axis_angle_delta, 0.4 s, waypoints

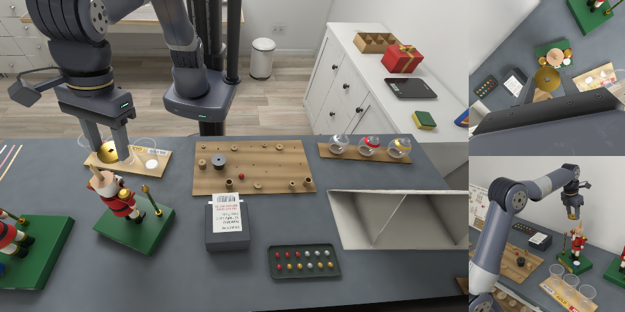R 633 89 325, 25 -2 -97, -8 -100 0, 50. Base. Camera 839 378 667, -59 -13 -79, -25 97 3

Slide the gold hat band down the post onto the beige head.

position: 2.8 -2.5 1.8; rotation: -0.15 -0.11 -0.98 1.8; gripper: 4.1
base: 0.0 0.0 0.0
